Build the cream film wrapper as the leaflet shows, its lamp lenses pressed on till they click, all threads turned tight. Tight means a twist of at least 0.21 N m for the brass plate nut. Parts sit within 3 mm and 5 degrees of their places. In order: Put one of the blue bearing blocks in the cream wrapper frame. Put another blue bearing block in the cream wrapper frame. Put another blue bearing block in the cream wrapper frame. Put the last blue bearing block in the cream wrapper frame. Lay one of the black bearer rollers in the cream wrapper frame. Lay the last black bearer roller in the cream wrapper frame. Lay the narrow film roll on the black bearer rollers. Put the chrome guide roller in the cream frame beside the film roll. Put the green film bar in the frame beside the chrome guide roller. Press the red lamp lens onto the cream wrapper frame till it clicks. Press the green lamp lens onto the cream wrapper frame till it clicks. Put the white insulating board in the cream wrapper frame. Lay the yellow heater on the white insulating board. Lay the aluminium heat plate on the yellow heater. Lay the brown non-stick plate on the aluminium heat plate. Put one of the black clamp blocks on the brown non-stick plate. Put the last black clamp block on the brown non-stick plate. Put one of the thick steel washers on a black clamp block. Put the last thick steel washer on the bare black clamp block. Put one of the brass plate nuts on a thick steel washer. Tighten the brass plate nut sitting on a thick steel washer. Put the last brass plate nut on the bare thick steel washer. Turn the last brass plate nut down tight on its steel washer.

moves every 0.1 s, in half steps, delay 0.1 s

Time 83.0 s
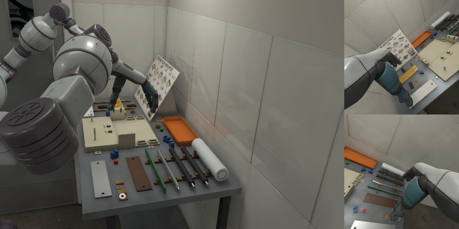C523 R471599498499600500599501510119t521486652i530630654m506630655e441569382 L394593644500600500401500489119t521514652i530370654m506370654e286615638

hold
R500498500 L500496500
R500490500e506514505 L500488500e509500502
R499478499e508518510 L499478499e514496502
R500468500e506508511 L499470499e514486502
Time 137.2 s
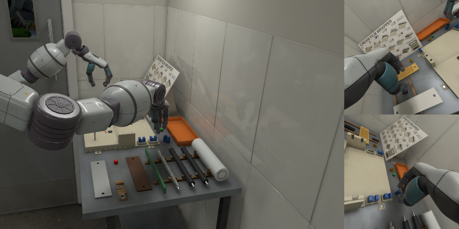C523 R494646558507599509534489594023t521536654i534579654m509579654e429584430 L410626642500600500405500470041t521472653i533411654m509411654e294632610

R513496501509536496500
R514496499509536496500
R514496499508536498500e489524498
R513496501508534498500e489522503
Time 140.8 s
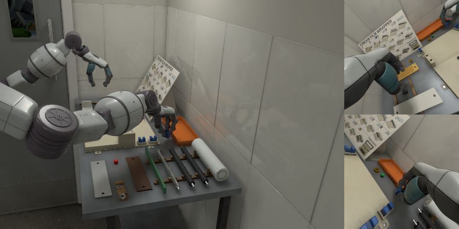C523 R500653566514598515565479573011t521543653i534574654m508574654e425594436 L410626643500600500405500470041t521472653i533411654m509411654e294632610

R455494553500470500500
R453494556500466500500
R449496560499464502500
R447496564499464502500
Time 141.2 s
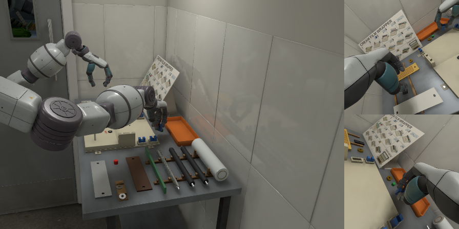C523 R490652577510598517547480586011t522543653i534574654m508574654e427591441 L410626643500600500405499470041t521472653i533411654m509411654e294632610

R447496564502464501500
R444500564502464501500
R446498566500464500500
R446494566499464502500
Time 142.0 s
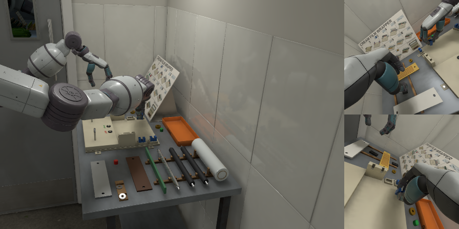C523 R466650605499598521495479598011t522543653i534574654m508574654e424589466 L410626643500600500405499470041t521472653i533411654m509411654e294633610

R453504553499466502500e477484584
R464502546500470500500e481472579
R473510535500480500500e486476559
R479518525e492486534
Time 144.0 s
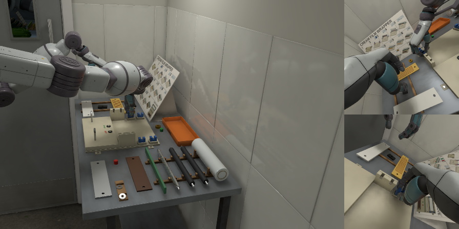C523 R454655619497600502467497594011t522543653i534574654m508574654e414575500 L410626643500600500405499470041t521472653i533411654m509411654e294632610

R501508498t501516495i498491497m500493497
R500510500
R500512500
R500514500
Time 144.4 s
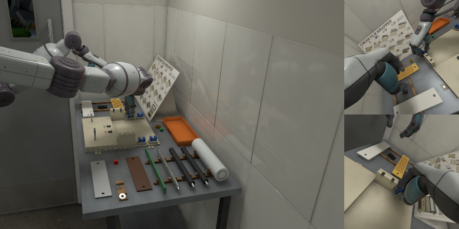C523 R454656619498600502467497594010t521543653i534574654m509574654e414575501 L410626642500600500405500470041t521472653i533411654m509411654e294632610

R501516498500500500500
hold
hold
hold
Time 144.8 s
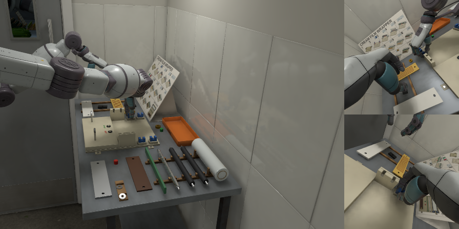C523 R454658619498600502467497594010t522543653i533574654m509574654e413577501 L410626643500600500405499470041t521472653i533411654m509411654e294633610

hold
Rt500512496i499493498m500495498
Rt500504499i500498499m500498499
Rt500499500i500501500m500501500
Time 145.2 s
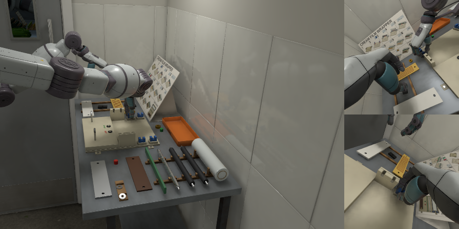C523 R454658619498600502467497594011t522543653i534574654m509574654e413576501 L410626643500600500405500470041t521472653i533411654m509411654e294632610

hold
R500502500t500499500i500501500m500501500
Rm500501500
Rt500497500i500503500m500503500
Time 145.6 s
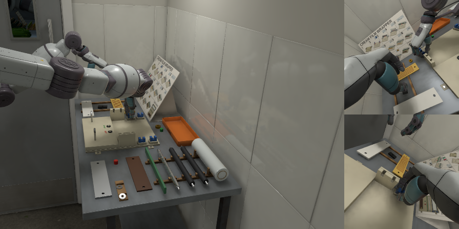C523 R454658619498600502467497594014t522541653i534576654m509575654e413576501 L410626642500600500405499470041t521472653i533411654m509411654e294632610

R500500500t500492500i500507500m500507500
Rt500491500i500508500m500507500
Rt500494500i500505500
hold
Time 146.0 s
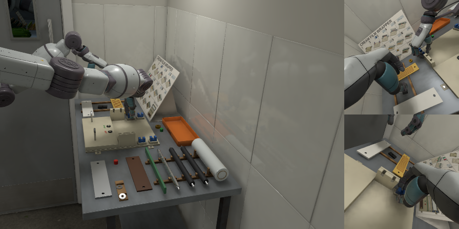C523 R454658619498600502467497594029t522533653i534583654m509582654e413577501 L410626642500600500405499470041t521472653i533411654m509411654e294632610

hold
R500494500
R500468500
R504442493500502500500
R518448469501510498500e551474432
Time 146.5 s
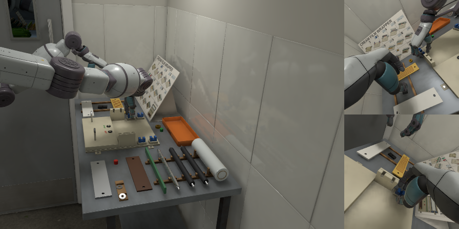C523 R454655619498600502467497594031t521532653i534584654m509583654e414576500 L410626643500600500405499470041t521472653i533411654m509411654e294633610

R531474444503520499500e559484403
R539492425504530500500e557494383
R543496419504534500500e551492377
R544496412505536499500e544482380
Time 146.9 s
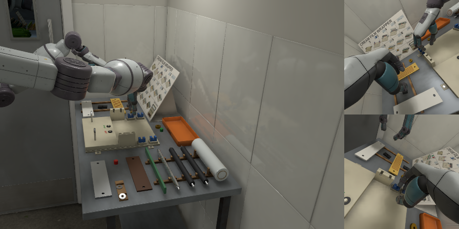C523 R460648609500600503480497598031t521532653i534584654m509583654e426571481 L410626642500600499404499470041t521472653i533411654m509411654e294633610

R545500411505536499500e536478387
R547498412505536499500e528472396
R543502410504536500500e521472404
R545500411505536499500e518472409
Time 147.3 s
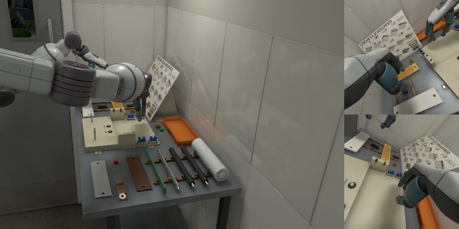C523 R470648590503600507508493599031t521532653i534584654m509583654e434566456 L410626643500600500404500470041t521472653i533411654m509411654e294632610

R547498412504536498500
R545502411503538499500
R547498412504538498500
R545500411504536498500
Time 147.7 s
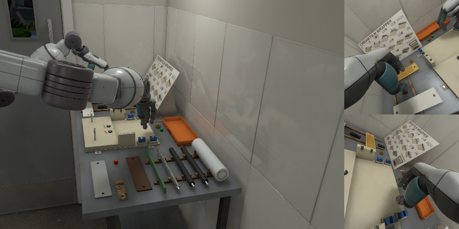C523 R480648570507599509535490593031t521532653i534584654m509583654e437562437 L410626642500600500404500470041t521472653i533411654m509411654e294633610

R545500411504536498500e489516424
R547500412504536498500e487516427
R547500412504538498500e484522433
R547502412504538498500e482526436
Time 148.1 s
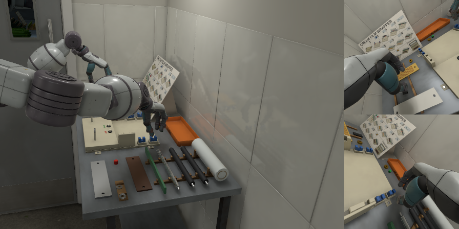C523 R490647550511599510559486579031t521532653i534584654m509583654e435565420 L410626642500600500404500470041t521472653i533411654m509411654e294632610

R547498412504536498500e480520442
R545502411504536498500e482518448
R545502411502538497500
R544504412501536498500
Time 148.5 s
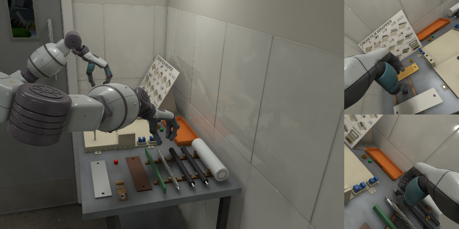C523 R501647531515598509579482559031t521532653i534584654m509583654e431570406 L410626643500600500404500470041t521472653i533411654m509411654e294632610

R546498418504534498500e484510463
R539500430502530497500e488506472
R527502446501524498500e490506481
R517502466501516498500
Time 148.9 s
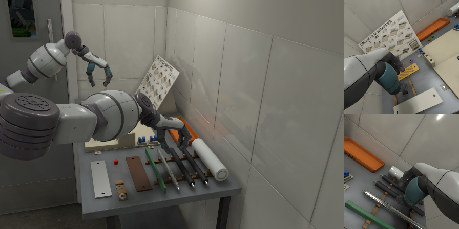C523 R510647513518598507591480537031t521532653i534584654m509583654e427572398 L410626642500600500404500470041t521472653i533411654m509411654e294633610

R512498479498510499500
R504502489498504499500
hold
R500502500500500500500
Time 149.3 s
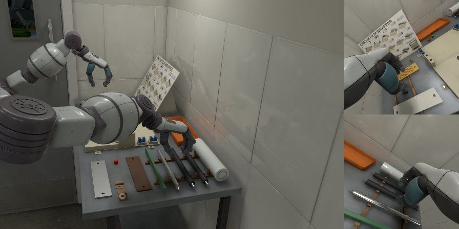C523 R513647507520598506593479529031t521532653i534584654m509583654e426573396 L410626643500600500405499470041t521472653i533411654m509411654e294633610

hold
R500504500
R502524504
R506546506
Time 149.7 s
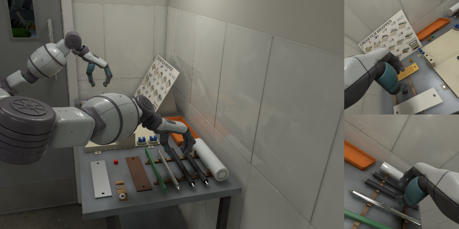C523 R513648507520598506593479529031t521532653i534584654m509583654e426573396 L410626642500600500405500470041t521472653i533411654m509411654e294632610

R508550507
R509540505e500514516
R506532501
R503526502
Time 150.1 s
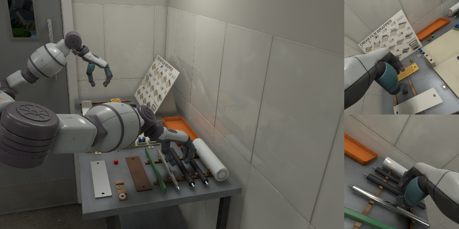C523 R515658508520598506593480529031t521532653i534584654m509583654e426578399 L410626643500600500405499470041t521472653i533411654m509411654e294632610

R502518501
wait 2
R500500500t500502500i500499500
Rt500505500i500496500m500496500
hold
